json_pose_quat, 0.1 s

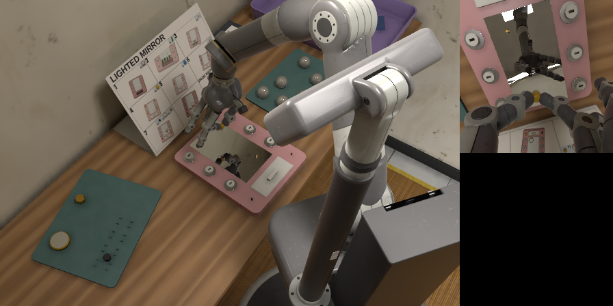R 536 168 127, -2 5 -100, -27 96 6, 6, tips 0 -16 175, 30 95 176, 0 14 177, -30 100 174. Base. Camera -357 430 1270, 55 -18 -81, -31 -95 0
{"arm": {"position": [0.536, 0.168, 0.127], "rotation": [0.006, 0.137, -0.990, -0.028], "gripper": 0.006, "thumb": [0.000, -0.016, 0.175], "index": [0.030, 0.095, 0.176], "middle": [0.000, 0.014, 0.177], "ring": [-0.030, 0.100, 0.174]}, "base": [0.000, 0.000, 0.000]}

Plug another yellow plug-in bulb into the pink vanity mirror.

{"arm": {"position": [0.525, 0.228, 0.127], "rotation": [0.004, 0.141, -0.989, -0.032], "gripper": 0.000, "thumb": [0.000, 0.006, 0.165], "middle": [0.000, -0.019, 0.159], "ring": [-0.030, 0.098, 0.175]}}
